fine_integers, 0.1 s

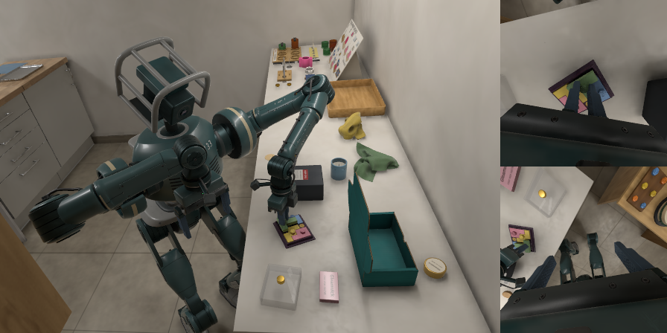R 352 -103 244, 0 0 -100, 0 -100 0, 110. L 335 165 47, -1 0 -100, -37 93 0, 15. Base. Camera 952 -368 851, -67 46 -58, 63 77 -11
35218,-10299,24431,-31408,-1,6,11000,33475,16486,4738,5889,-30778,34,1508,0,0,0

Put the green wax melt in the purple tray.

35220,-10293,24429,-31410,-1,7,11000,33473,16481,3840,5891,-30785,29,1129,-10,2,0
